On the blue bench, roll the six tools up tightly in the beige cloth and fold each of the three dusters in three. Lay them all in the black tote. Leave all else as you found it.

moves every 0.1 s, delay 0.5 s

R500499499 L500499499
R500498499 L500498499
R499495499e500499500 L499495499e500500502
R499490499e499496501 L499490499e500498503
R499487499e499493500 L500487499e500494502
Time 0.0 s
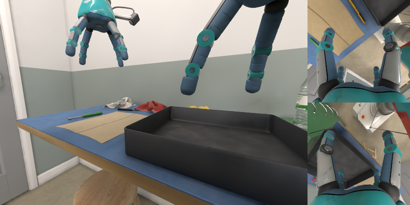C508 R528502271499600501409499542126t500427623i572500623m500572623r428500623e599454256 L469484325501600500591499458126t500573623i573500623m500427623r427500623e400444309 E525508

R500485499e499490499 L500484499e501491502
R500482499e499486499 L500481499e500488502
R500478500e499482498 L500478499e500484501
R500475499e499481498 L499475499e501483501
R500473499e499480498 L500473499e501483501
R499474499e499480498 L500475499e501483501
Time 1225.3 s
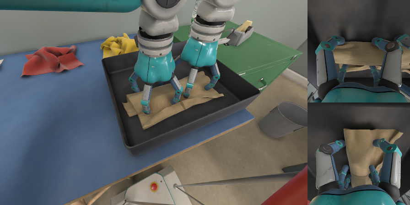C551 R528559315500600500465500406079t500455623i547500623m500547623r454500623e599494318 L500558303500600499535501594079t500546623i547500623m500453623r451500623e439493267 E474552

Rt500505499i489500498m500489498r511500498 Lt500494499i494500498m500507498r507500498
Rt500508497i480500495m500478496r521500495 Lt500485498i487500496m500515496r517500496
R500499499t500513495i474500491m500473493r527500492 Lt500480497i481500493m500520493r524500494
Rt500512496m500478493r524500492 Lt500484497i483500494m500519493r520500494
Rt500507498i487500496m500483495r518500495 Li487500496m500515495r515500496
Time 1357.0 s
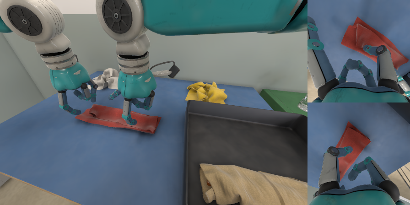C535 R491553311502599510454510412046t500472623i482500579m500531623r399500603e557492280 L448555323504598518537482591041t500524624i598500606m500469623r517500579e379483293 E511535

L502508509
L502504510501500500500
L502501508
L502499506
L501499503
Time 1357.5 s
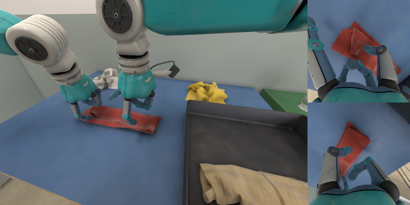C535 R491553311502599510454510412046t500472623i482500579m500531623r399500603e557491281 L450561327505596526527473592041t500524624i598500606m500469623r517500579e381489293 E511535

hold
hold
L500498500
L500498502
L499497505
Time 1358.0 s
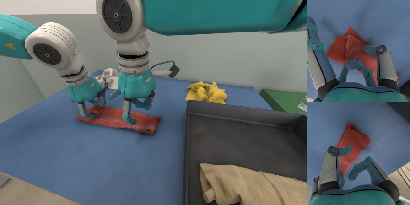C535 R491553311502599510454510412046t500472623i482500579m500531623r399500603e557491281 L451562331505596527527472592041t500524624i598500606m500469623r517500579e383490294 E511535

L497495505
L496494504
L495495503
L494495502
L494496501
L496497500
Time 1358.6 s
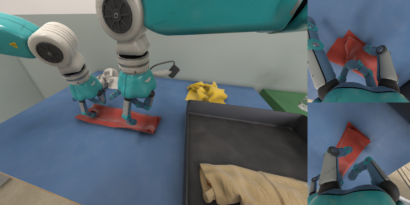C535 R491553311502599510454510412046t500472623i482500579m500531623r399500603e557491280 L450562333505596527527472592041t500524624i598500606m500469623r517500579e383489294 E511535

L497498500
hold
hold
hold
L497499499
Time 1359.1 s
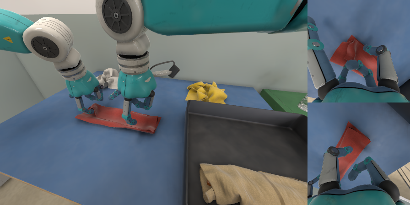C535 R491553311502599510454510412046t500472623i482500579m500531623r399500603e557491280 L448560334505596527527472592041t500524624i598500606m500469623r517500579e381488293 E511535

L494500498
L491501497
L488501496
L487501495
L488500494
L489500493
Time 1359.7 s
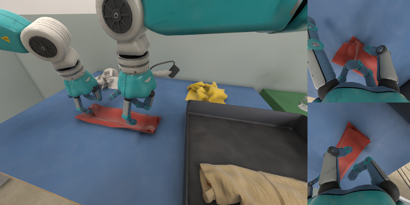C535 R491553311502599510454510412046t500472623i482500579m500531623r399500603e557491280 L446560334505596527527472592041t500524624i598500606m500469623r517500579e380487292 E511535

L488499493
L488498493
L488497494
L490496494
L491496494
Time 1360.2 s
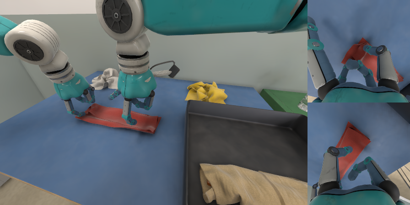C535 R491553311502599510454510412046t500472623i482500579m500531623r399500603e557491281 L439561332505596527527472592041t500524624i598500606m500469623r517500579e375486288 E511535

L493496495
L495497497
L497498498
hold
hold
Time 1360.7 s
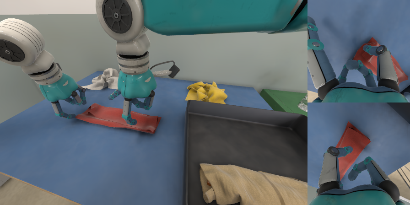C535 R491553311502599510454510412046t500472623i482500579m500531623r399500603e557491281 L434560328505596527527472592041t500524624i598500606m500469623r517500579e370483284 E511535

hold
L504493498497501501500
L508488496494503501500
L509486496494503502500
L507489497495503502500
L504493498
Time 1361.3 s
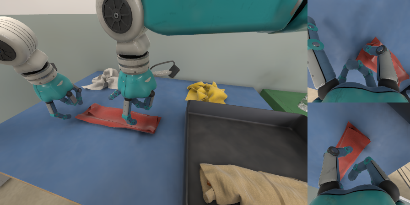C535 R491553311502599510454510412046t500472623i482500579m500531623r399500603e557491281 L432560328505596527527472592041t500524624i598500606m500469623r517500579e369482283 E511535

hold
hold
hold
Lt500506500m500501500r497500507
hold
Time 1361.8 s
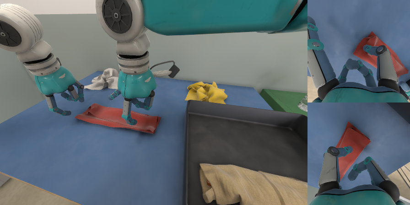C535 R491553311502599510454510412046t500472623i482500579m500531623r399500603e557491280 L436555326504598518532481593041t500524624i598500606m500469623r517500579e372480287 E511535

Lr497500507
Lm500501500r497500507
Lr496500507
Lr496500507
Lr496500507
Lr495500507
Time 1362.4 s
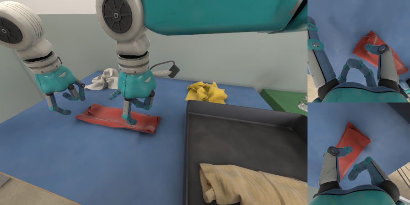C535 R491553311502599510454510412046t500472623i482500579m500531623r399500603e557491281 L436555326504598518532481593046t500529624i598500606m500469623r515500585e372480287 E511535

Lr495500507
Lr495500507
Lr495500506
Lr494500506
L501498499r494500506
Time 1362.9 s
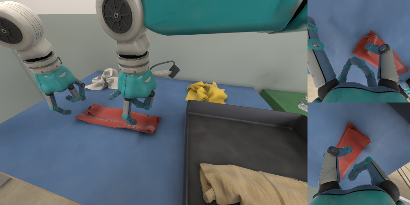C535 R491553311502599510454510412046t500472623i482500579m500531623r399500603e557491281 L436555326504598518532481593046t500530624i598500606m500470623r509500596e372480286 E511535

R500500500500499500500 L502498498r494500506
R500501500 L504499498499501500500r493500506e502498503
R500502500500498500500 L505499498498501501500r493500505
R500502501500497500500 L507498497498501501500r493500505
R501503501500497500500 L508498497498501501500r493500505
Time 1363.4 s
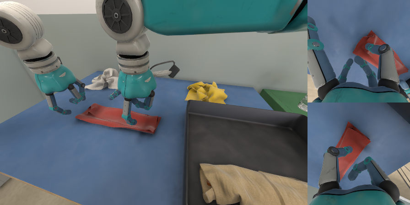C535 R491553311502599510454510412046t500472623i482500579m500531623r399500603e557491281 L436555326504598518532481593046t500530624i598500606m500470623r502500605e372480287 E511535

R501503500500497499500 L508499496498501501500r492500505
R501503501 L507499496497501501500r492500504
R500503501500498500500 L507499497497502501500r492500504
R500503501500497500500 L507499498r492500504
R501502500500497500500 L506498497499501500500r492500504
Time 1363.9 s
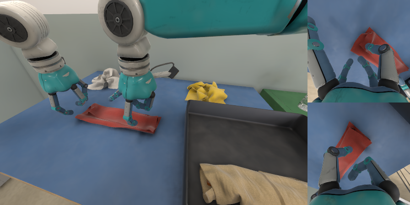C535 R491554312502599510458510410046t500472623i482500579m500531623r399500603e557492280 L439555325503599515534485593046t500530624i598500606m500470623r492500613e374480289 E511535

R501501500 L505498497498501500500r491500503
R500501500500499500500 L504499498r491500503
R500500500 Lr491500503
Lr491500502
Lr491500502
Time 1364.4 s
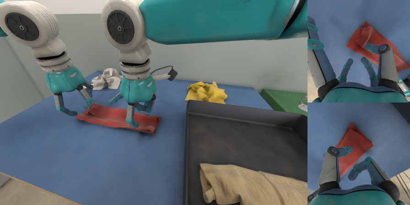C535 R492557313502599510462510408046t500472623i482500579m500531623r399500603e556493280 L443555323502599511536489593046t500530624i598500606m500470623r481500619e377481292 E511535

Lr491500502
Li498500502r491500501
Li492500507r490500501
Lr490500501
Li492500506r490500500
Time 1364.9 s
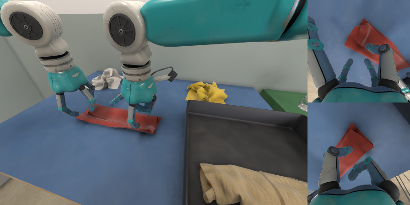C535 R492557313502599510463510408046t500472623i482500579m500531623r399500603e556493280 L444555323502600510537490593046t500529624i598500606m500470623r468500623e378482292 E511535

Li491500506r490500500
Li491500505r490500499
Li491500505r490500499
Li491500505r490500499
Li491500504r490500498
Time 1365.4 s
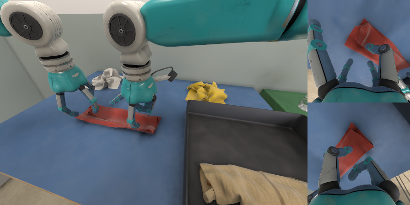C535 R492557313502599510463510408046t500472623i482500579m500531623r399500603e556493280 L444555323502600510537490593046t500529624i591500613m500470623r454500625e378482292 E511535

Li491500504r490500498
Li490500504r490500498
Li490500503r490500497
Li490500503r490500497
Li490500503r491500496
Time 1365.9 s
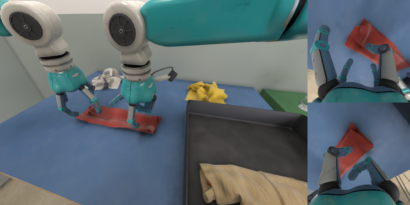C535 R492557313502599510463510408046t500472623i482500579m500531623r399500603e556493280 L444555323502600510537490593046t500529624i578500620m500470623r440500623e378482292 E511535

Li490500502r491500496
Li490500502r491500496
Li490500501r491500495
Li490500501r492500496
Li490500501r494500497
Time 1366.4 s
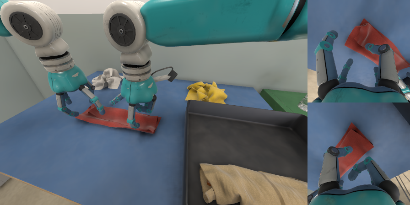C535 R492557313502599510463510408046t500472623i482500579m500531623r399500603e556493280 L444555323502600510537490593046t500529624i564500625m500470623r426500620e378482292 E511535

Li490500500
Li490500500r496500498
Li490500500r496500498
Li490500499r496500497
Li490500499r496500498
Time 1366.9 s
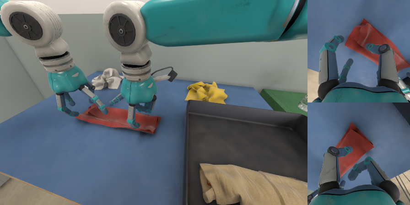C535 R492557313502599510463510408046t500472623i482500579m500531623r399500603e556493280 L444555323502600510537490593046t500529624i549500627m500470623r414500614e378482292 E511535

Li490500498r496500497
Li490500498r497500498
Li491500498r497500498
Li491500497r497500498
Li491500497r497500498
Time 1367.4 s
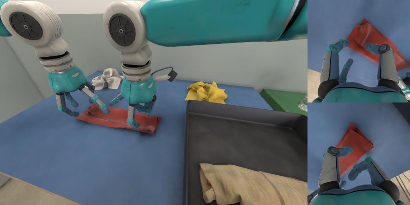C535 R492557313502599510463510408046t500472623i482500579m500531623r399500603e556493280 L444555323502600510537490593046t500530624i535500626m500470623r408500611e378482292 E511535

Li491500497
Li491500496r499500499
Li491500496
Li492500496
Li492500495
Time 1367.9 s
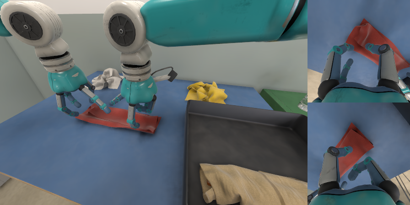C535 R492557313502599510463510408046t500472623i482500579m500531623r399500603e556493280 L444555323502600510537490593046t500530624i520500622m500470623r402500607e378482292 E511535

Li492500495
Li492500495
Li493500495
Li493500495
Li493500494
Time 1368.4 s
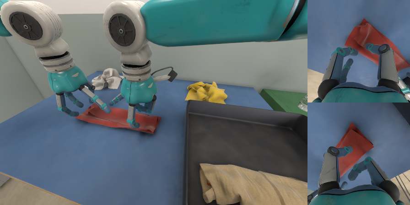C535 R492557313502599510463510408046t500472623i482500579m500531623r399500603e556493280 L444555323502600510537490593046t500530624i509500617m500470623r402500606e378482292 E511535

Li493500494
Li494500494
Li494500494
Li494500494
Lt500495499i494500493m500505500
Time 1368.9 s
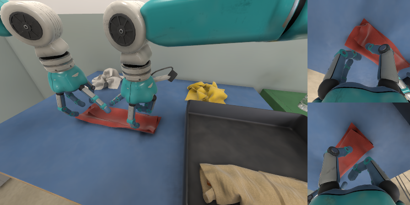C535 R492557313502599510463510408046t500472623i482500579m500531623r399500603e556493280 L444555323502600510537490593046t500530624i498500609m500470623r402500606e378482292 E511535

Lt500495500i495500493
Lt500496500i495500493
Li495500493
Li496500493
Li496500493
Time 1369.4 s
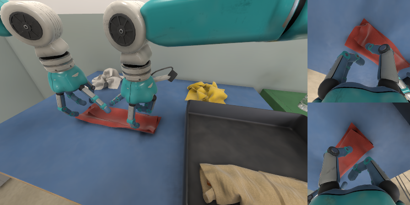C535 R492557313502599510463510408046t500472623i482500579m500531623r399500603e556493280 L444555323502600510537490593044t500529623i490500601m500471623r402500606e378482292 E511535

Li497500494
Li498500495
hold
Li500500497
Li500500497
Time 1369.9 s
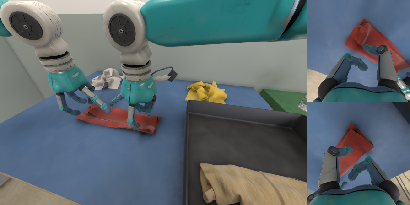C535 R492557313502599510463510408046t500472623i482500579m500531623r399500603e556493280 L444555323502600510537490593036t500525623i483500591m500475623r402500606e378482292 E511535

hold
Li501500497
Rt500507500m500496501
Li501500497
Rm500496501 Li501500497
Rm500494500
Rm500494499
Rm500495499
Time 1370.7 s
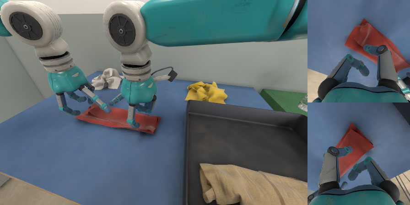C535 R492557313502599510463510408045t500473623i482500579m500531623r399500603e556493280 L444555323502600510537490593036t500525623i482500582m500475623r402500606e378482292 E511535

hold
hold
hold
hold
R499501498 L501501498
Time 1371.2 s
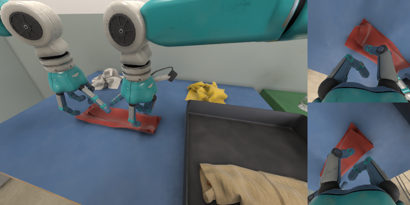C535 R492557313502599510463510408031t500479623i482500579m500523623r399500603e556493280 L444555323502600510537490593036t500525623i483500579m500475623r402500606e378482292 E511535

R498504497 L502504498
R497507496 L503507497
R496509496 L504510497
R496509496 L504511496
R496509496 L504511497
R498509497 L503510498
R499509498 L501509499
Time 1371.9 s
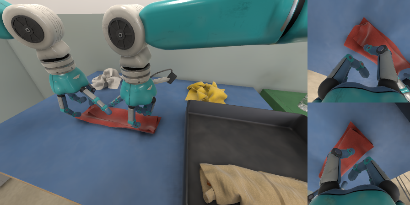C535 R491559312502600510463510408030t500479623i482500579m500522623r399500603e556494279 L445557323502600510537490593036t500525623i483500579m500475623r402500606e379483293 E511535

R499507499 L500507499
R499504499 L500504499
R500501500 L500501499
L500500499
hold
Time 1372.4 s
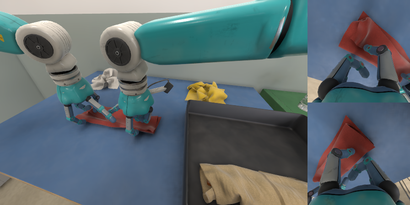C535 R490565311502599510463510408030t500479623i482500579m500522623r399500603e554497278 L446564322502600510537490593036t500525623i483500579m500475623r402500606e381488293 E511535

hold
R500499499
R500500499 L500500499
hold
hold
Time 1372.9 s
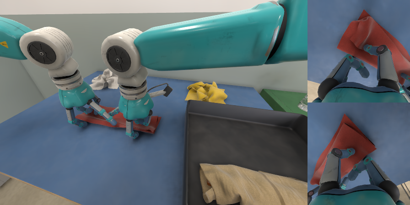C535 R490567311502599510463510408030t500479623i482500579m500522623r399500603e553498278 L446565321502600510537490593036t500525623i483500579m500475623r402500606e381489293 E511535

hold
Lt500494501
Lm500504501
Lt500494501
Lt500493500
Lt500492499
Lt500491498
Lt500490497
